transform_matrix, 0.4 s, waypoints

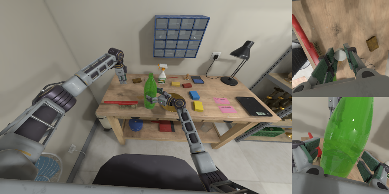R 666 -14 154, 59 80 -11, 81 -59 -1, 112. L 772 223 193, 18 -1 -98, 98 10 18, 30. Camera 110 5 667, 71 3 -71, 5 -100 0
right matrix: 0.071 0.806 0.588 0.666 0.088 -0.592 0.801 -0.014 0.994 -0.005 -0.113 0.154; gripper: 0.112
left matrix: -0.092 0.980 0.179 0.772 0.995 0.096 -0.009 0.223 -0.026 0.177 -0.984 0.193; gripper: 0.030

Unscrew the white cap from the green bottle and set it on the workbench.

right matrix: 0.071 0.806 0.588 0.618 0.086 -0.592 0.801 -0.080 0.994 -0.006 -0.111 0.164
left matrix: 0.022 0.974 0.225 0.779 1.000 -0.019 -0.013 0.239 -0.008 0.225 -0.974 0.078; gripper: 0.000
